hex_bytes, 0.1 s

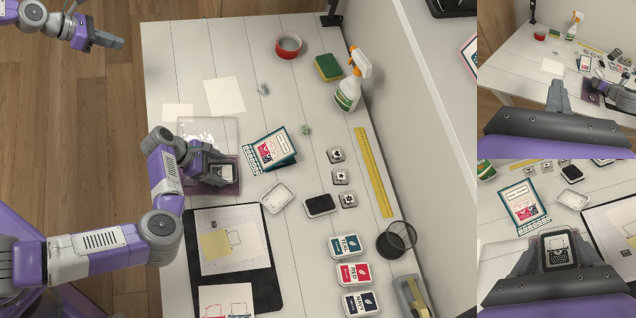R 46 1237 635, 75 66 3, 4 0 -100, 69. L -244 1026 896, 85 51 13, 24 -15 -96, 0. Camera 1297, 7 88 48, 100 -8 0

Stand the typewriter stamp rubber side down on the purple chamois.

7BD7FF83C8008008005AA800800800800800800FFE
